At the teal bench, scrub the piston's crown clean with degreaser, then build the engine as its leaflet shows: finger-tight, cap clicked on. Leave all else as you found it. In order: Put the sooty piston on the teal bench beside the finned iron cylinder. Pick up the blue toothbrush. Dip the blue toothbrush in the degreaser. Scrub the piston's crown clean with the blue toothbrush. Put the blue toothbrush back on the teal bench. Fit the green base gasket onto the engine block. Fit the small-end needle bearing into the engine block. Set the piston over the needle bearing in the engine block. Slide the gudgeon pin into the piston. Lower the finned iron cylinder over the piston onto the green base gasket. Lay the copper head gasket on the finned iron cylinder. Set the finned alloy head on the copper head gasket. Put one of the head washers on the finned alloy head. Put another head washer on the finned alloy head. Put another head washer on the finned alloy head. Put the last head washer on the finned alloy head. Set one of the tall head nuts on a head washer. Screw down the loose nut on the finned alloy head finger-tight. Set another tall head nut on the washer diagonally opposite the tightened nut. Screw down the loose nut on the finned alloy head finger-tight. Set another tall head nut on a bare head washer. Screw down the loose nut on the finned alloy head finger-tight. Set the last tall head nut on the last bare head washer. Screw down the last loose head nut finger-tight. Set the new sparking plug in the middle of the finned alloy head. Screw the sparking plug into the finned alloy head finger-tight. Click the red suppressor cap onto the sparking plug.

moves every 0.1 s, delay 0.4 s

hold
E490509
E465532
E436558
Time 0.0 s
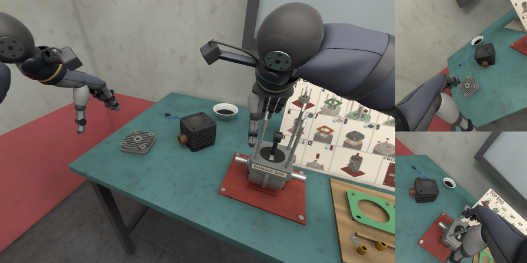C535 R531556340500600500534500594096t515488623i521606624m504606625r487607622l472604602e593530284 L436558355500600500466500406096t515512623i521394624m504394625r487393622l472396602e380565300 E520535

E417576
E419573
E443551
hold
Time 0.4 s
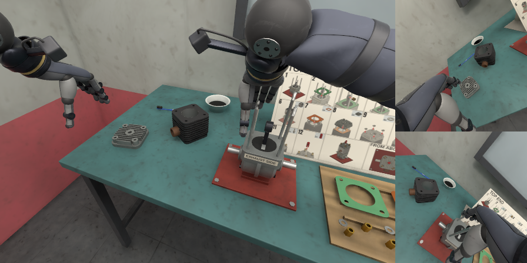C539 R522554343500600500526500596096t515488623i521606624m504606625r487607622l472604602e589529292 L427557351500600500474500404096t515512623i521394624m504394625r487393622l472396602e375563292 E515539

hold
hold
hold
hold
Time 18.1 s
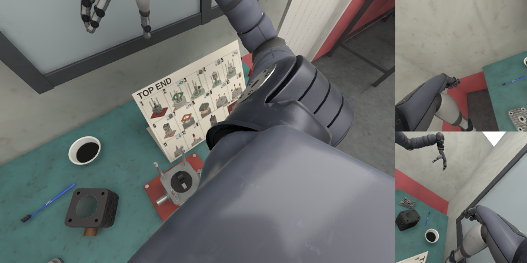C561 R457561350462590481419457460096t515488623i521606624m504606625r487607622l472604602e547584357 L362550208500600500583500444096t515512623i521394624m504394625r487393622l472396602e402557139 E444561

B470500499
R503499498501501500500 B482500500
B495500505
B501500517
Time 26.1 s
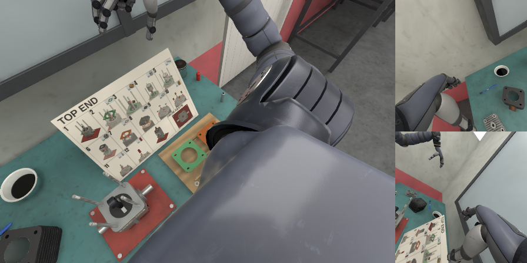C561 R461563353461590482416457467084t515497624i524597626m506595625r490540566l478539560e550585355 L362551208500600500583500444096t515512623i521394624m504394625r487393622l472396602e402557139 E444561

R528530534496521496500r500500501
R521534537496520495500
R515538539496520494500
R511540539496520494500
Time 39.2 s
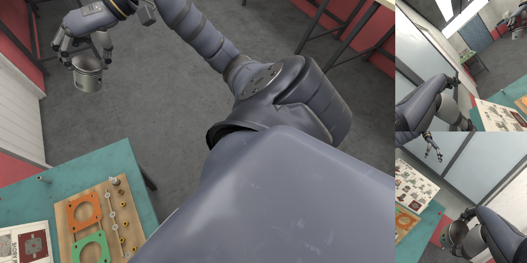C561 R433577341463591482418458460055t516510625i524580625m506580625r490543556l478542551e529595353 L369561209482591538540542419096t515512623i521394624m504394625r487393622l472396602e416597148 E444561

B443500500
B438500499
B435500500
B432500500
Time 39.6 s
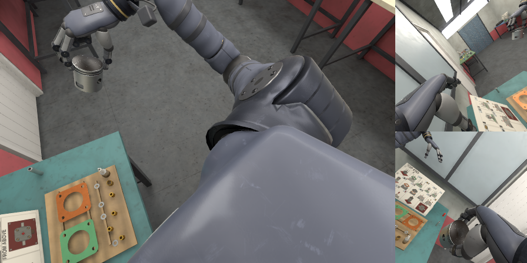C561 R433577342462591482418458460055t516510625i524580625m506580625r490543556l478542551e529595353 L369561210482591538540542419096t515512623i521394624m504394625r487393622l472396602e415597149 E444561

B429500500
B428500500
B428500500
B430500500
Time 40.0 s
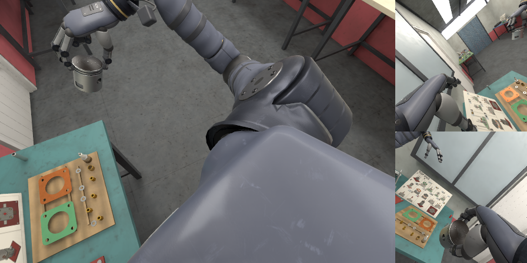C561 R433576342462591482418458460055t516510625i524580625m506580625r490543556l478542551e528595353 L369561210481591538540543419096t515512623i521394624m504394625r487393622l472396602e415597149 E444561

B432500500
B435500500
B439500500
B444500500
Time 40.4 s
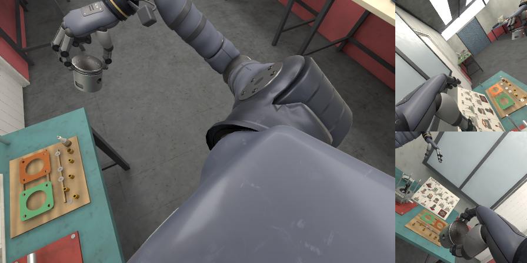C561 R433576342462591482418458460055t516510625i524580625m506580625r490543556l478542551e528595353 L369561210481590538540543419096t515512623i521394624m504394625r487393622l472396602e415597149 E444561

B450500500
B457500500
B465500500
B472500500
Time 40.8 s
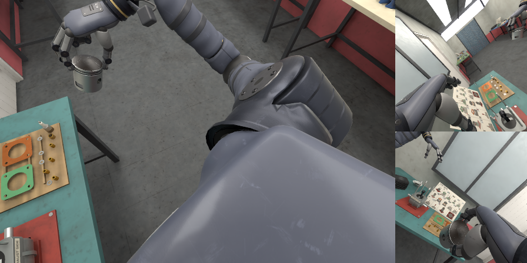C561 R433576342462591482418458460055t516510625i524580625m506580625r490543556l478542551e528595353 L369561210481590538540543419096t515512623i521394624m504394625r487393622l472396602e415597149 E444561

B481500500
B489500500
B497500501
B500500507
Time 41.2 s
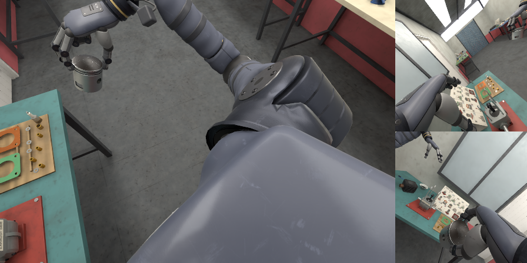C561 R433576342462591482419458460055t516510625i524580625m506580625r490543556l478542551e528595354 L369561210481590538540543419096t515512623i521394624m504394625r487393622l472396602e414597149 E444561

B501500516
B500500526
L501499497 B500500534
R500499498 B500500542
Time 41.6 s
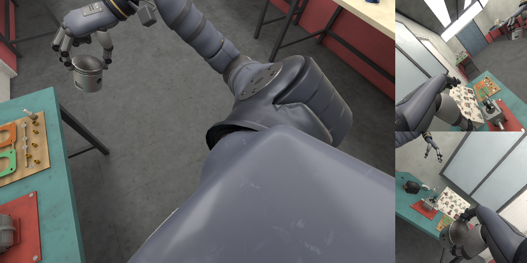C561 R433576342462591482418458460055t516510625i524580625m506580625r490543556l478542551e528595354 L369561210481590538540543419096t515512623i521394624m504394625r487393622l472396602e415597149 E444561

B500500550
L500501500 B500500557
R499499499 L500501499 B500500563
B500500569
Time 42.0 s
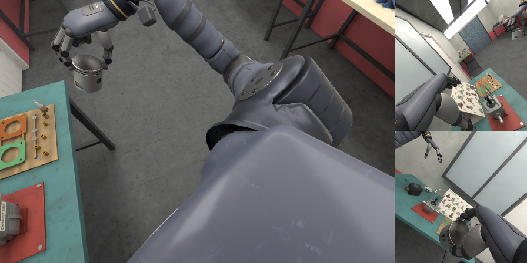C561 R433576342462591482418458460055t516510625i524580625m506580625r490543556l478542551e528595353 L369561210481591538540543419096t515512623i521394624m504394625r487393622l472396602e415597149 E444561

B500500574
B500500578
L501499499 B500500580
L501499499 B500500582
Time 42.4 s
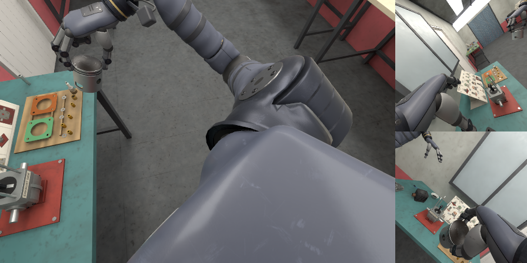C561 R433576341462591482418458461055t516510625i524580625m506580625r490543556l478542551e528595353 L369561209481591538540542419096t515512623i521394624m504394625r487393622l472396602e415597149 E444561

B500500583
B500500583
B500500582
B500500581
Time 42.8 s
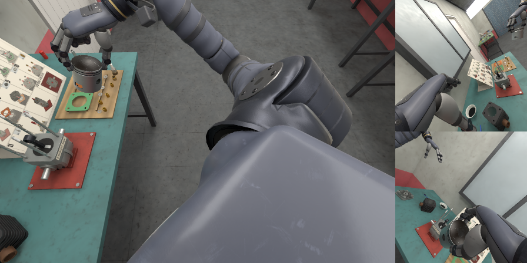C561 R433576341462591482418458460055t516510625i524580625m506580625r490543556l478542551e528595353 L369561209481590538540543419096t515512623i521394624m504394625r487393622l472396602e415597149 E444561

B500500578
B500500573
B500500568
B500500563
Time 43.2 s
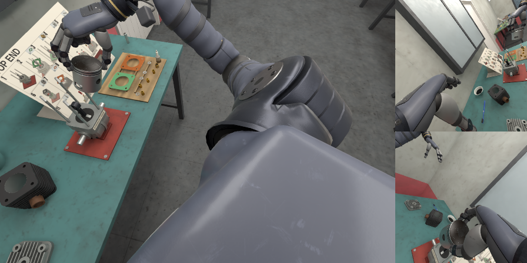C561 R433576341462591482418458460055t516510625i524580625m506580625r490543556l478542551e528595353 L369561209481590538540543419096t515512623i521394624m504394625r487393622l472396602e415597149 E444561

B500500557
L500500501 B500500549
R501499500 B500500541
B500500533
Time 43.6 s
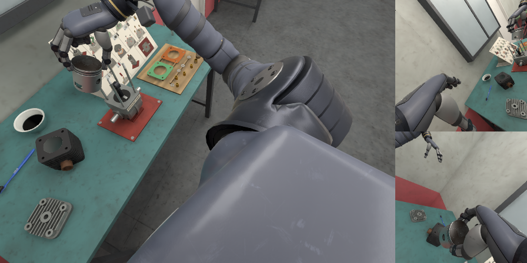C561 R433576341462591482418458460055t516510625i524580625m506580625r490543556l478542551e528595353 L369561209481590538540543419096t515512623i521394624m504394625r487393622l472396602e415597149 E444561

B500500525
R501499501 B500500515
R502499501 L500500501 B501500506
B508500501
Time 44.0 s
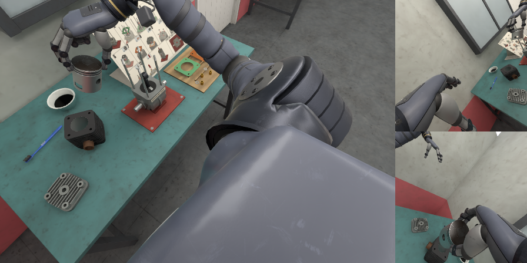C561 R433576341462591482418458460055t516510625i524580625m506580625r490543556l478542551e528595353 L369561209481590538540543419096t515512623i521394624m504394625r487393622l472396602e415597149 E444561

R501500501 B523500500
L498500502 B538500500
B546500500
B546500500
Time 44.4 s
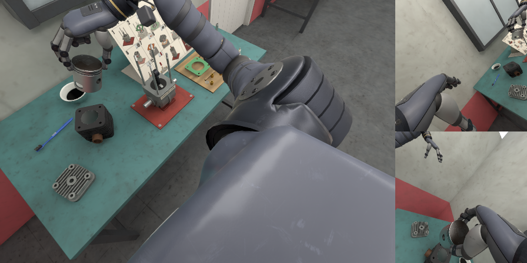C561 R433576342462591482418458460055t516510625i524580625m506580625r490543556l478542551e528595354 L369561210481590538540543419096t515512623i521394624m504394625r487393622l472396602e415597149 E444561

B539500499
B524500499
hold
hold
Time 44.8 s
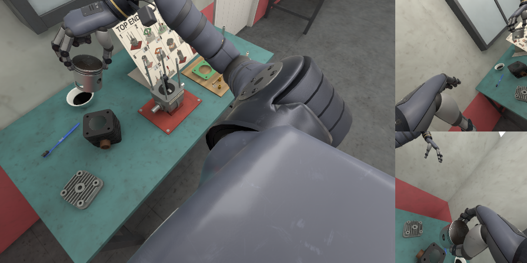C561 R433576342462591482418458460055t516510625i524580625m506580625r490543556l478542551e528595353 L369561210481590538540543419096t515512623i521394624m504394625r487393622l472396602e415597149 E444561

hold
hold
hold
L499501501
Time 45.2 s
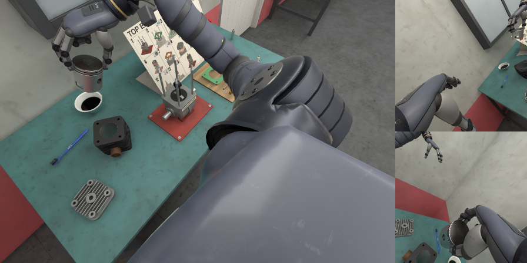C561 R433577341462591481418458461055t516510625i524580625m506580625r490543556l478542551e529595352 L369561210482591538540542419096t515512623i521394624m504394625r487393622l472396602e416597148 E444561

hold
hold
hold
hold
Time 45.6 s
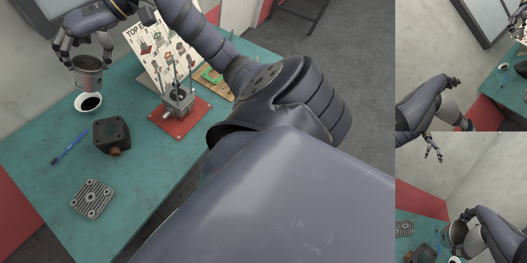C561 R433576341462591482418458460055t516510625i524580625m506580625r490543556l478542551e529595353 L369561210481591538540542419096t515512623i521394624m504394625r487393622l472396602e415597149 E444561

E507500
E529501
E561503
E593504
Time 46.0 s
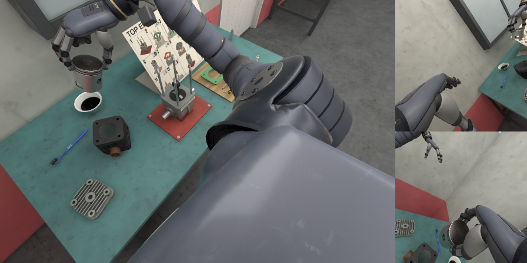C561 R433576342462591482418458460055t516510625i524580625m506580625r490543556l478542551e528595353 L369561210481590538540543419096t515512623i521394624m504394625r487393622l472396602e415597149 E444561

E614505
E617505
E601505
E568503
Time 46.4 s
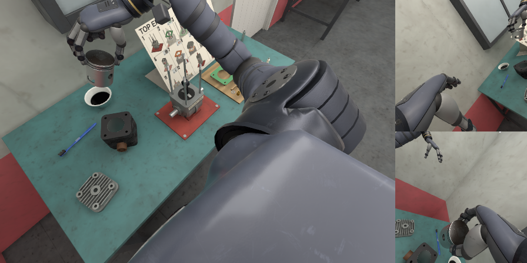C561 R444576348460591486415458469055t516510625i524580625m506580625r490543556l478542551e540595350 L367561223485590540532543415096t515512623i521394624m504394625r487393622l472396602e407597158 E450562

hold
hold
hold
hold
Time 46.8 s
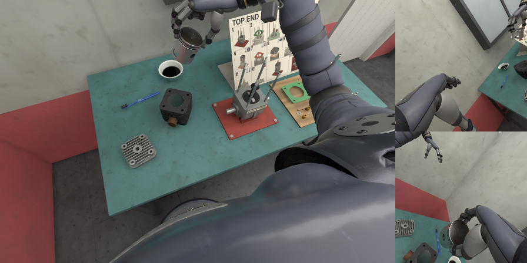C563 R501576361458591505410458511055t516510625i524580625m506580625r490543556l478542551e587595319 L375561285505591542489543410096t515512623i521394624m504394625r487393622l472396602e381597209 E477563

hold
hold
R499506496500498499500
R497515491500496497500
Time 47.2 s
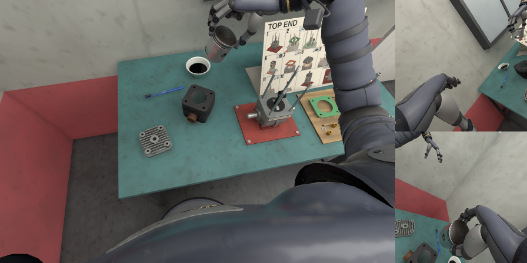C563 R516576360459591511412458522055t516510625i524580625m506580625r490543556l478542551e596595307 L382561300510590541478543412096t515512623i521394624m504394625r487393622l472396602e378597224 E484563

R494528484500492495500
R491538479501489493500
R489545475501487492500
R489548473501487492500
R489549472501487491500
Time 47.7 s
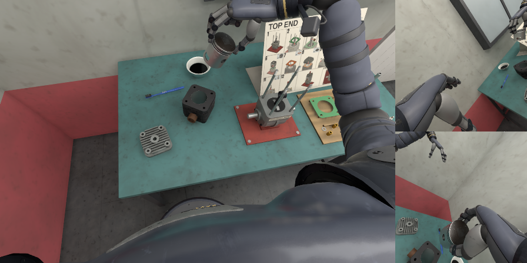C563 R515581357461592509410460519055t516510625i524580625m506580625r490543556l478542551e596596306 L382561300510591541478543412096t515512623i521394624m504394625r487393622l472396602e378597224 E484563

R489549472501486491500
R489548473501486491500
R489548473501486491500
R489549473501487491500e490513491
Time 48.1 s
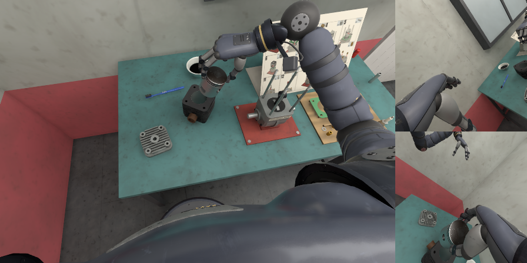C563 R511601346471596504404471501055t516510625i524580625m506580625r490543556l478542551e597600301 L382561300510591541478543412096t515512623i521394624m504394625r487393622l472396602e378597224 E484563

R489549473501487491500
R489548472500486492500
R490547473501487492500
R491542478501489493500
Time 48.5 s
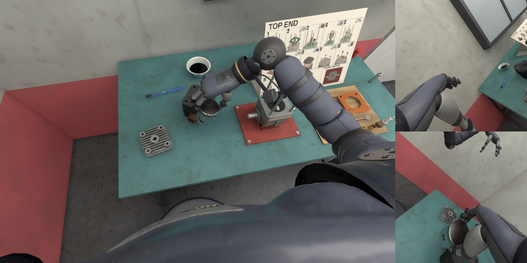C563 R507622334484599501403485480055t516510625i524580625m506580625r490543556l478542551e595605296 L382561300510591541478543412096t515512623i521394624m504394625r487393622l472396602e378597224 E484563

R493536483500492495500
R496526490500496497500
R499519496
R500511500
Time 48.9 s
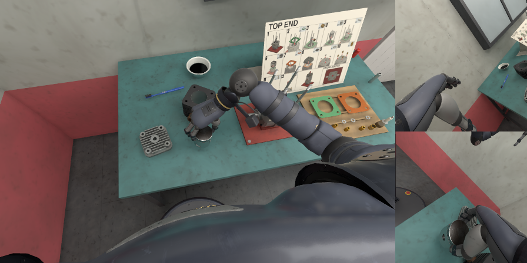C563 R503643323497600500408497462055t516510625i524580625m506580625r490543556l478542551e590610293 L382561300510591541478543412096t515512623i521394624m504394625r487393622l472396602e378597224 E484563

R500506500500499500500
R500502500
hold
hold
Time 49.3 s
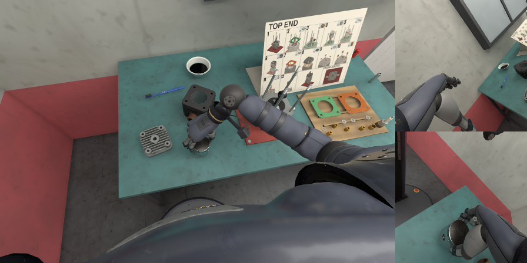C563 R501654319501600500410501457055t516510625i524580625m506580625r490543556l478542551e587613291 L382561300510590541478543412096t515512623i521394624m504394625r487393622l472396602e378597224 E484563

R500501500
R500502500
hold
hold
hold
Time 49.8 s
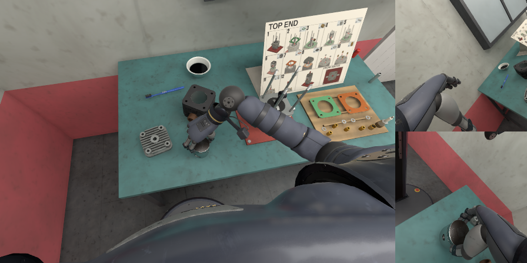C563 R501655319501600500410501456055t516510625i524580625m506580625r490543556l478542551e587613291 L382561300510590541478543412096t515512623i521394624m504394625r487393622l472396602e378597224 E484563

R500500500t501516498i499492499m500492498
Rt500499500i500499500m500499500
Rt500499500i500502500m500501500
Rt500498500i500503500m500503500
Rt500498500i500504500m500504500
Rt500494500i500507500m500508500r500499502l500499501
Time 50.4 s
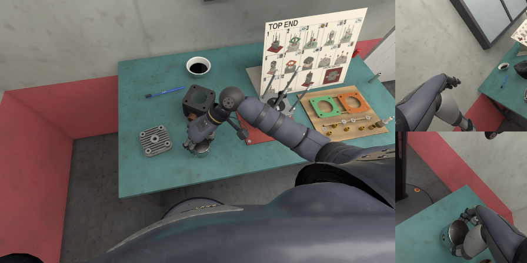C563 R501656319500600500410501456056t516509624i524580625m506581625r490543556l478542551e587613291 L382561300510590541478543412096t515512623i521394624m504394625r487393622l472396602e378597224 E484563

Rt499493500i500509500m500509500r500497503l500499504
Rt499496500r500498506l500499503
Rr500499504l501499505
Rt500501500l500500503
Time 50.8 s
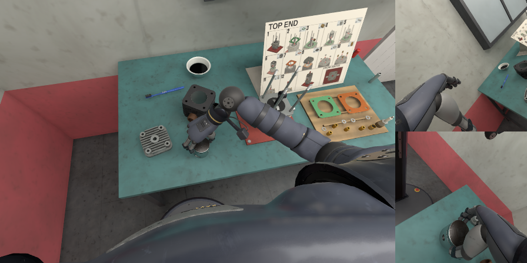C563 R501656319500600500410500456063t516506624i524584625m506584625r490543556l478542551e587613291 L382561300510590541478543412096t515512623i521394624m504394625r487393622l472396602e378597224 E484563

Rr500500502l500500503
Rr500500502
Rr500500502
Rr500500502l501500501
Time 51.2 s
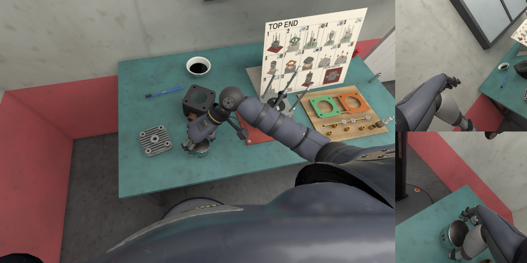C563 R501656319501600500410501456076t515500624i524592625m506592625r490540562l478540556e587613291 L382561300510590541478543412096t515512623i521394624m504394625r487393622l472396602e378597224 E484563

Rr500500502
Rr500500502
Rl500499501 Li501500500r500508501l500501501
Li502500500m501500500r500538496l502520507
Li502500500m502500500r502562471l505552498
Lr502552451l507562471
Lr503524452l505539452
